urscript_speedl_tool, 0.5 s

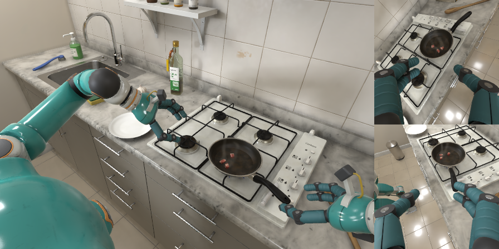R 249 429 302, -37 65 66, 87 1 48, 64, tips 0 -41 146, 12 40 147, -12 40 147. L -24 405 535, 73 67 16, -11 34 -93, 65, tips 0 41 146, 12 -40 147, -12 -40 147. Camera 1540, 1 60 80, 100 -1 0

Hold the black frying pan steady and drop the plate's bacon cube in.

halt
